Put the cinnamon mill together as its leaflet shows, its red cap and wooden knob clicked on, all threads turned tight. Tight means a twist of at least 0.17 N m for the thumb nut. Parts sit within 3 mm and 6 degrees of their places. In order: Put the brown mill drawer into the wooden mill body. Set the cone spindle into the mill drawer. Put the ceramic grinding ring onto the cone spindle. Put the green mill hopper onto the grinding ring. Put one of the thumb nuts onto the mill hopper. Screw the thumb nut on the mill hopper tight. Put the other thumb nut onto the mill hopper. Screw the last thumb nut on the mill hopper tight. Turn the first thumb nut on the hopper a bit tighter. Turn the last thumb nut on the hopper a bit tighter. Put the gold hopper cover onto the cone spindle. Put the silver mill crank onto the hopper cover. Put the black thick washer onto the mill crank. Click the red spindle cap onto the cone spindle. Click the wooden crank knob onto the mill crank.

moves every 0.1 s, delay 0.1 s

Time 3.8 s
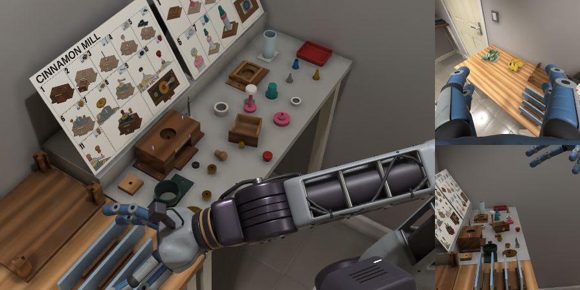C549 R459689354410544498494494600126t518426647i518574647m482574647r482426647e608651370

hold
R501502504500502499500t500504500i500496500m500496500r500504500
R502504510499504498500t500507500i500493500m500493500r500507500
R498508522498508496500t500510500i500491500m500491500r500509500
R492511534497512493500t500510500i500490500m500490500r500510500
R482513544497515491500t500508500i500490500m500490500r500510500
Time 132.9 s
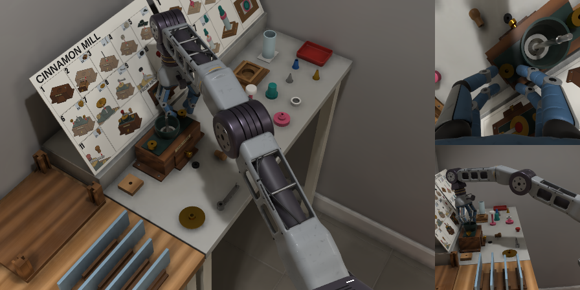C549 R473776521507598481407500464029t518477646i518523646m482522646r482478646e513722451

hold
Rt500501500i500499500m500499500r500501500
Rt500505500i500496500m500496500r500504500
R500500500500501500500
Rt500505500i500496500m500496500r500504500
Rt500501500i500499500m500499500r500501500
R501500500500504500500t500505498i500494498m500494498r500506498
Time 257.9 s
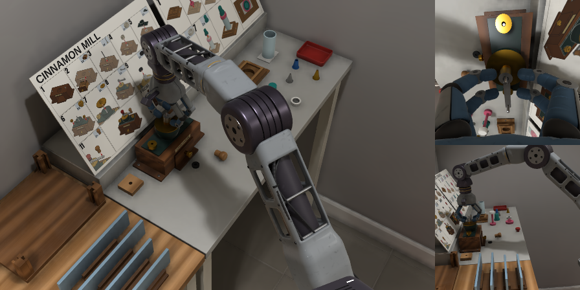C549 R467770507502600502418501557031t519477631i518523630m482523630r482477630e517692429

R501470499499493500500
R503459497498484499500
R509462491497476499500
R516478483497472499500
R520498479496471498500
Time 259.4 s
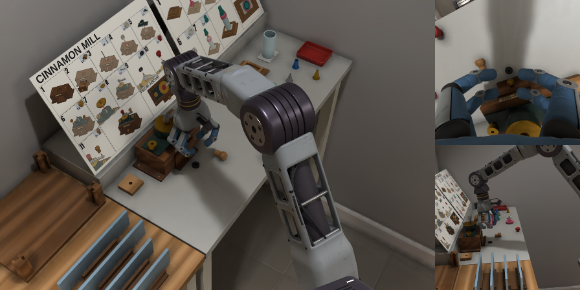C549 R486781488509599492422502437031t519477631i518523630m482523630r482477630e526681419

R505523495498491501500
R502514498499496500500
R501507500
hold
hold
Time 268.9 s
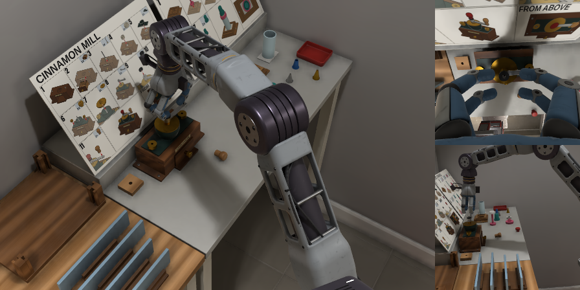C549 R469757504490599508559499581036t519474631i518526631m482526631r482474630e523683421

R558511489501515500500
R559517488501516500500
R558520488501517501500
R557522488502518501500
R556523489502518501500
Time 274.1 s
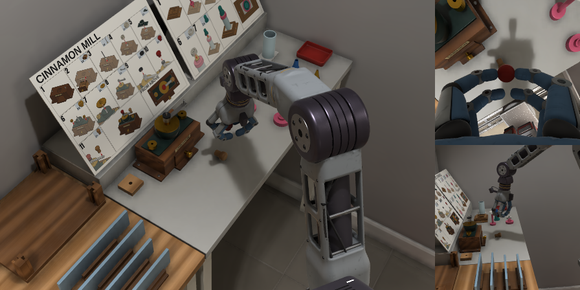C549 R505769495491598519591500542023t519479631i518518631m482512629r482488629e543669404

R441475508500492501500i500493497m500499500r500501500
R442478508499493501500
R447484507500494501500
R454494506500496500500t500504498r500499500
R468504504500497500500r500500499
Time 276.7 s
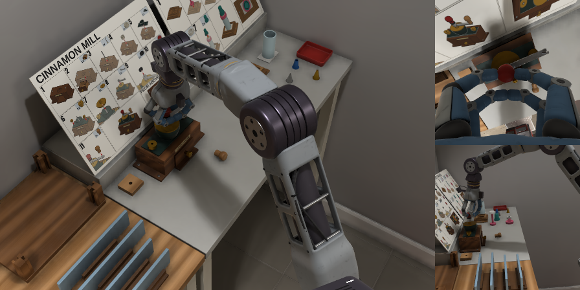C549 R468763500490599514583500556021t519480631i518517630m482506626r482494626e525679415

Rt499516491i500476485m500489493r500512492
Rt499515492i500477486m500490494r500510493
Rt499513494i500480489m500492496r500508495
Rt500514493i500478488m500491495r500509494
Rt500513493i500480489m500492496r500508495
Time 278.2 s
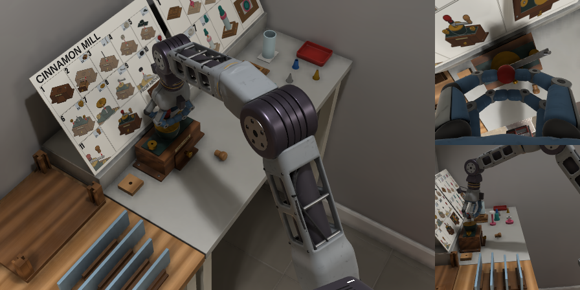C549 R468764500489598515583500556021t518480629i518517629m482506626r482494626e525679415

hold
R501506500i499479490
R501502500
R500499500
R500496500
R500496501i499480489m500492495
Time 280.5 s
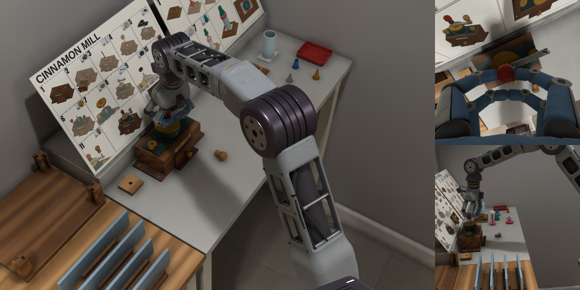C549 R468763500490599514583500556024t518478631i518518631m482507627r482493627e525679415

Rt500499500m500502500r500498500
Rt500499500i500501500m500502500r500498500
Rt500496500i500504500m500505500r500496500
Rt500493499i500508500m500513502r500488502
Rt501495500i500508500m500514503r500486503
Rt501499500i500504500m500512503r500488503
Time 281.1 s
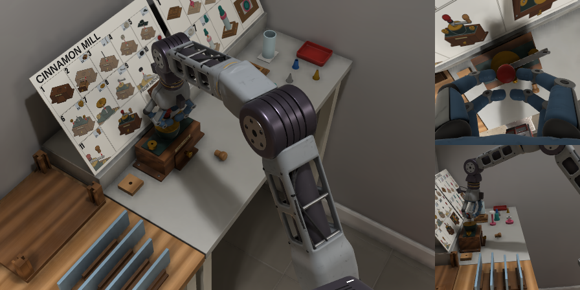C549 R468764500490599514583500556033t518473631i518523631m482513627r482487627e525679415

R500496500t500502500i500501500r500493502
R501487499500501500500t500503500i500499500
R503481499500505502500
R509485499500514505500r500499500
R515494500500523508500
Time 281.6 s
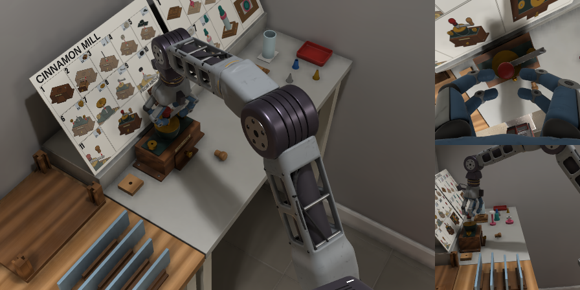C549 R468759499490599514584501554036t518474631i518526631m482525630r482475630e526678414

R517501499500527510500
R516506499499528511500
R515508499499528512500
R514508499498528512500
R513507499497528512500
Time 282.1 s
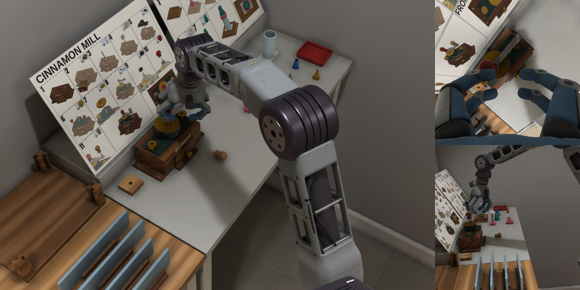C549 R476760499480596520598518512035t519474631i518526631m482525630r482475630e534673409

R512508499496527512500
R511508499496527513500
R511508499496527513500
R511507499495526513500
R510508499494526514500
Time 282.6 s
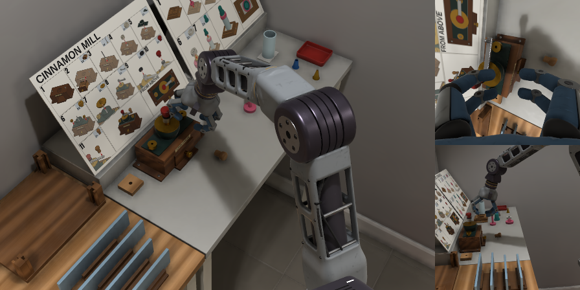C549 R481763499471592525587537468035t519474631i518526631m482525630r482475630e539670405

R510508499494526514500
R510508499494526515500
R510508499493525515500
R510508499492525515500
R510508499491524516500
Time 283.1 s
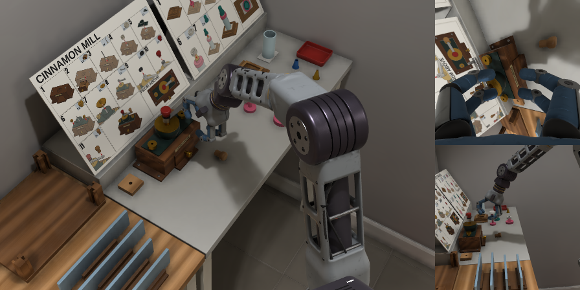C549 R487767499460586533547550427035t519474631i518526631m482525630r482475630e544668402

R510508499491524516500
R510509499490523516500
R510509499490523517500
R510510500490523517500
R510510499489522517500
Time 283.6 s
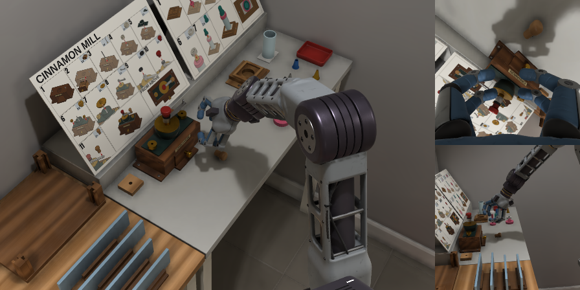C549 R491771498452579537502544410035t519474631i518526631m482525630r482475630e547667402

R510511499488521518500
R511511499488521518500
R511512499488520518500
R511512500488519517500
R509513500489516515500
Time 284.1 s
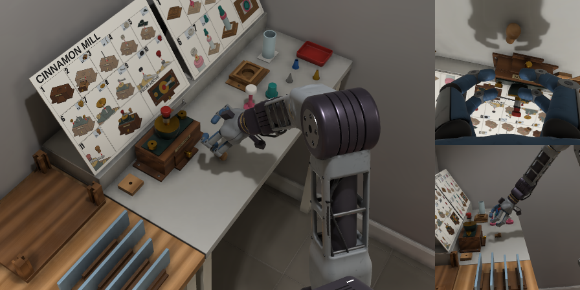C549 R497777498443570543453515413035t519474631i518526631m482525630r482475630e549668404

R507513500491513512500
R505513500494508508500
R502510500497504504500
R501506499
hold
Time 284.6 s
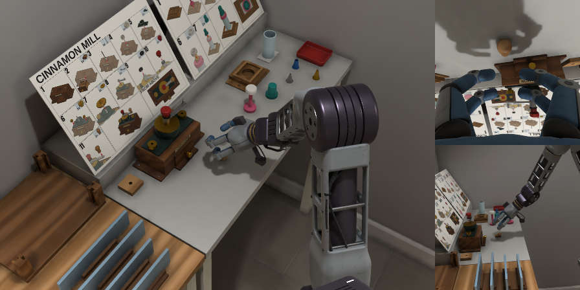C549 R500783498439565546436494423035t519474631i518526631m482525630r482475630e550670410

hold
hold
R500508501
R500516501
R500521501500501500500
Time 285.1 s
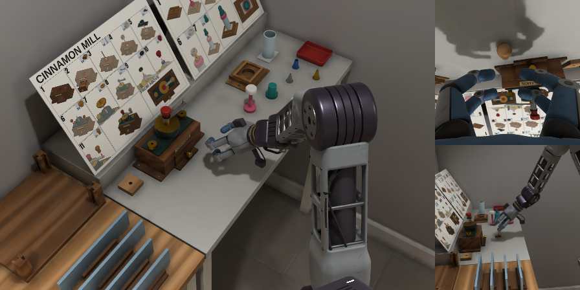C549 R500784498439564546436493424035t519474631i518526631m482525630r482475630e550671411

R500519500
R500518500
R500515500
R500509500
hold
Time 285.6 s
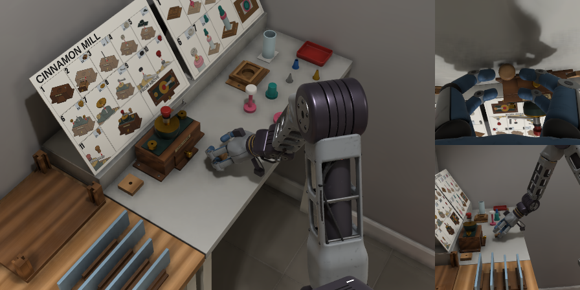C549 R500794498439564547435493424035t519474631i518526631m482525630r482475630e548675418

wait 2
Rt500504500i500496500m500497501r500503500
Rt500507500i500493500m500494501r500507500
Rt500510500i500490500m500491500r500510500
Rt500501499i500496498m500496498r500503499
Rt500506496i500487493m500488493r500511494
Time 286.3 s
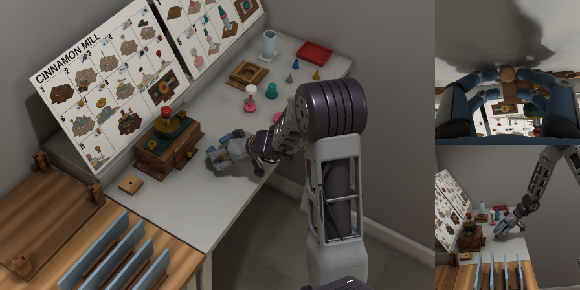C549 R500795498439564546435493424023t519481631i518520631m482520631r482480630e548675419

Rt500513491i500478485m500480487r500520487
Rt500518489i500475483m500477484r500523484
Ri500476485m500486491r500515491
Rt500519490i500472484m500485494r500515493
Ri500473484m500486494r500514493
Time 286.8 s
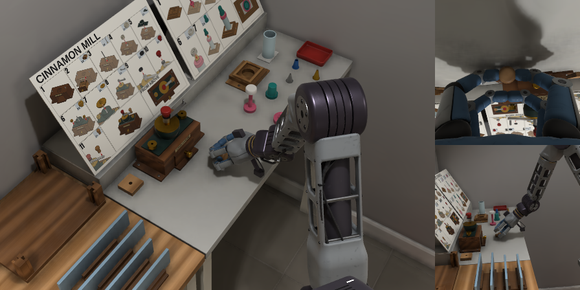C549 R500795498439564547435493424019t519483629i518518628m482506622r482494623e548675419

Rt499517491i500474485m500487494r500513493
Rt499514493i500477488m500491495r500510494
Rt499511495i500482491m500495497r500505497
R500497500t500507497i500487495m500501501r500499500
R500493500t500505497i500491496m500504502r500497501
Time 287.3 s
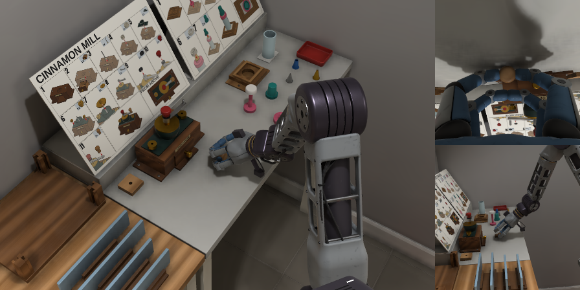C549 R500795498439564546435493424019t518483630i518518630m482505625r482494626e548675419

R500487500502498498500t500504497i500493497m500505502r500495502
R499482501505494495500t500504498i500494498m500506502r500495502
R498480502509489491500t500503498i500496498m500505502r500495502
R496481503513484487500t500504498i500494498m500502501r500498501
R495484504515481485500t500506497i500491496m500498499r500502499
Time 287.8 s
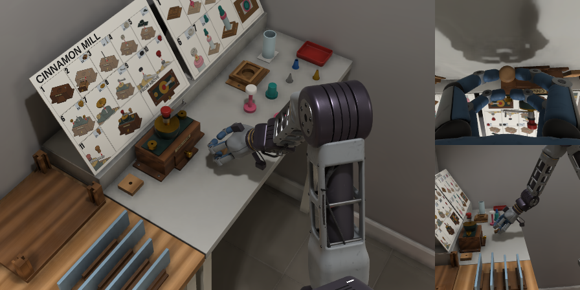C549 R500788499440565546441503419021t518482631i518519631m482512628r482488628e549672413

R495486505516480484500t500508496i500487494m500494497r500507497
R495487505516480484500t500510495i500485492m500492496r500508496
R494487504516479484500
R495489504515479484500t501508496i500486493m500498499r500502499
R495490504514479484500t501507497i500488495m500500501r500500501
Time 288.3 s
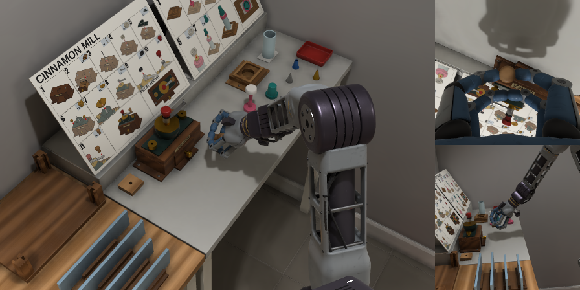C549 R497780501443570544478539411020t518482630i518518631m482506625r482493626e548670408

R495490504514479485500t500506497i500490495m500502501r500498501
R495490504515479485500t500505498i500491497m500503502r500497502
R495490504514478485500t500504498i500493497m500504502r500496502
R495490504514478485500i500494498m500504502r500496502
R495490505514478485500t500503498m500504501r500496501
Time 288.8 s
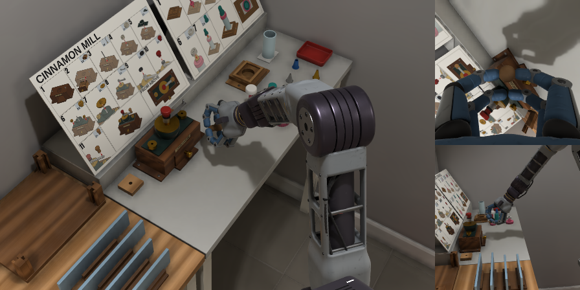C549 R495775503447574542525560424020t519482631i518518631m482509627r482490628e547669406

R495491504513478486500
R495491504513477486500t500505497i500492496m500499499r500501499
R495491504513477486500t500507497i500489495m500495498r500505498
R495490505513477485500t500510495i500486492m500492496r500508496
R494491505512477486500i500484492m500492496r500508496
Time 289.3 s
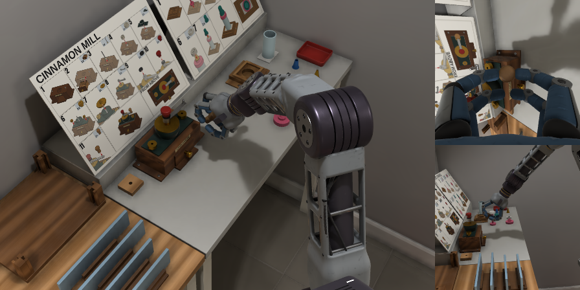C549 R492771505451578539566562458020t519482630i518518631m482511628r482489628e546669406

R494491504512476486500i500485493m500496498r500504498
R494491504512476486500t500508496i500487494m500499500r500501500
R494490505512476486500t499507497i500489495m500501501r500499501
R494491505511476487500t499506498i500491496m500503502r500497502
R494490506511476487500t500504498i500492497m500504502r500496502
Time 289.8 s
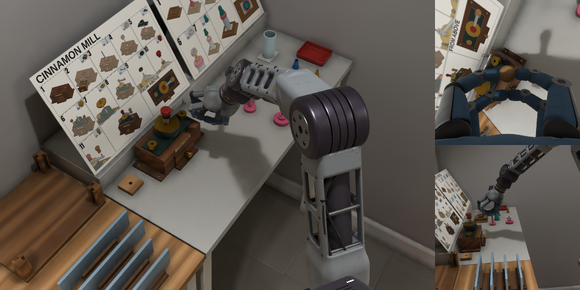C549 R490766507456582537589546504020t519482631i518518631m482507626r482493626e545669406

R493489506510475487500t500503498i500494497m500505502r500495502
R492489506510475487500i500495498m500505502r500495502
R491489507510475487500m500503501r500497501
R491491508509478489500t500506497i500492496m500499499r500501499
R491493508508481491500t500508496i500488494m500494497r500506497
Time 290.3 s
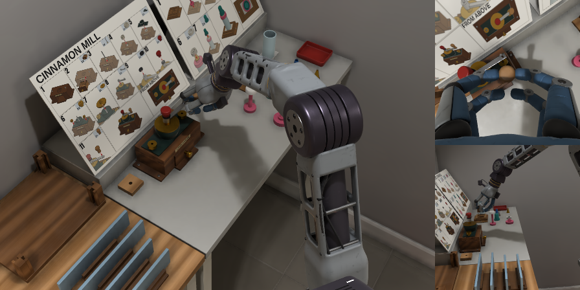C549 R486761510460585534586522546021t518481631i518518631m482512629r482487629e542671408

R493498506505486493500t500510495i500485492m500491495r500509495
R496506503503492496500i500484492m500492496r500508496
R499510501501497499500i500485492m500496498r500504498
Rt500508496i500487494m500499500r500501500
R500502500500500500500t500507497i500488495m500501501r500499501
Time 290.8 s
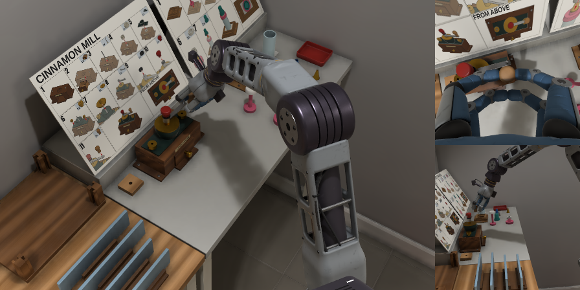C549 R483761513462587533573506568019t518482630i518518630m482506625r482493625e540672411

Rt501506498i500490496m500503502r500498502
Rt501505498i500492497m500504502r500496502
R497500503t500503498i500494497m500505502r500495502
R491500509t500503498i500495498m500505502r500495502
R488501513
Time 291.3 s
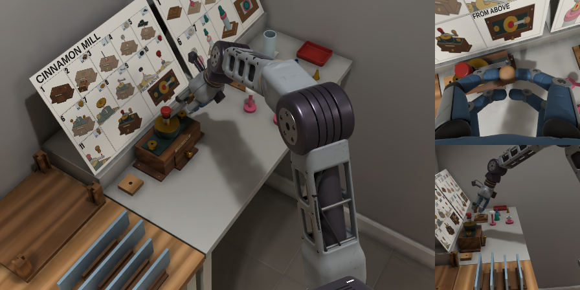C549 R483761513462587533573506568020t519482631i518518631m482509627r482490627e540673411

R488502512t500505498i500492497m500499500r500501500
R492502508t500507496i500489494m500495497r500505497
R495504504t500509495i500486493m500492496r500508496
R499504501r500506497
R500506500t500510496i500485494m500495499r500505499
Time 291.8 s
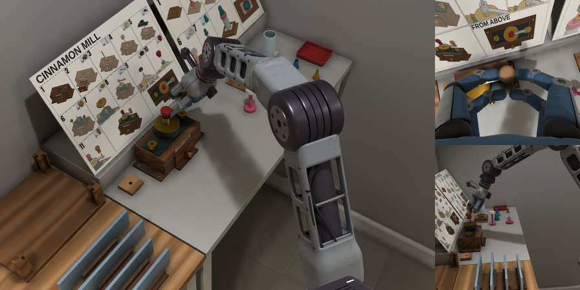C549 R478762518463587532573506568020t519482630i518518631m482510627r482490627e537676416

R500506499i500486494m500498500r500502500
R499506500t500509496i500487494m500499500r500501500
R500505499501499500500t500507497i500489496m500502501r500498501
R500503500t500506498i500491497m500503502r500496502
R500500500500500500500t500505498i500493497m500504502r500496502
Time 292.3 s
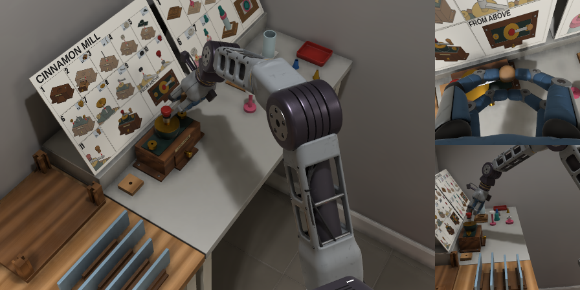C549 R478765518462587533573506569020t519482631i518518631m482507627r482493627e537676417

Rt500504498i500494497m500504502r500496502
Rm500504501r500496501
R500501500t500503498i500495498m500503501r500497501
R500503500
R500505500t500505498i500492497m500499500r500502500
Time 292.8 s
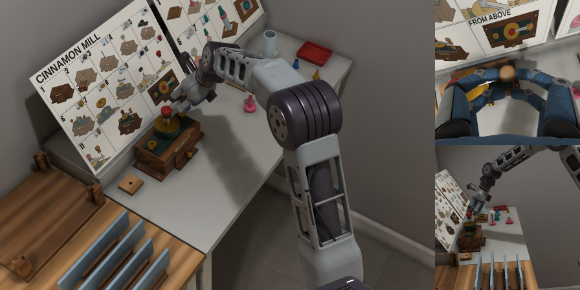C549 R478765518462587533573506569021t519482631i518519632m482512629r482487629e537676417

R500506500t500507497i500489495m500495498r500505498
R500505500t500509495i500486493m500493496r500507496
R500505499t500508496i500487494m500494497r500505497
R500506499i500488495m500498499r500502499
R500507500t499507498m500501501r500499501
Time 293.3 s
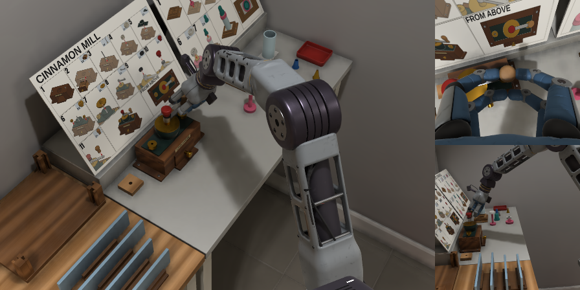C549 R478768518462587533573506568020t519483630i518518631m482507626r482493626e536677418

R500508500t499506498i500489496
R499509499t500505498i500490496m500502501r500498501
R499508499t500505498i500491497m500503501r500497501
Rt500503499i500495499m500502501r500498501
Rt500503500i500497500m500502502r500498502
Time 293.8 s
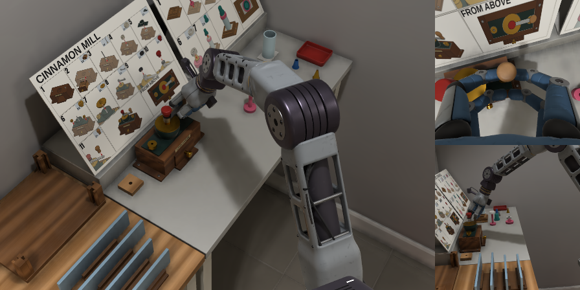C549 R478771518462587533573506569013t519485630i518514630m482509627r482491628e536677418

Rt500502500
Ri500497499m500502501r500498501
R500499500i500497499m500502501
R500497500
R500496500i500498499r500499501
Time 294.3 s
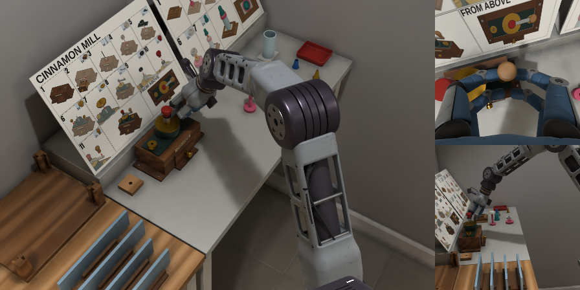C549 R478771518462587533573506569013t518485631i518515631m482511629r482488629e536677418

Rt500501499
hold
hold
R500498501
R500497501
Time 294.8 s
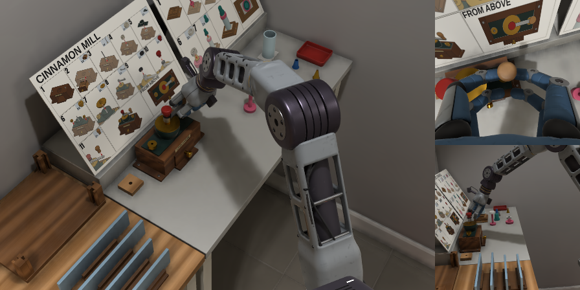C549 R478770518462587533573506569014t518485631i518515631m482512630r482487630e536677418

R500497500
hold
hold
hold
R500499500
R500497500
